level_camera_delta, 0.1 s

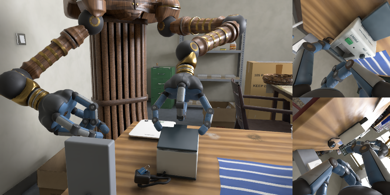R -131 225 613, 88 45 -12, 46 -88 7, 0, tips 0 35 114, 35 0 179, 0 -8 139, -34 0 179. L 101 229 661, -16 78 -60, 20 62 76, 0, tips 0 -35 114, 62 1 180, 0 8 138, -63 2 179. Camera 1112, 0 20 98, 100 0 0

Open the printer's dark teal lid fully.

R500500500t500499506i500500500m500495492r499500501 L495472481504500499500t500501506i488499498m500505493r512499498
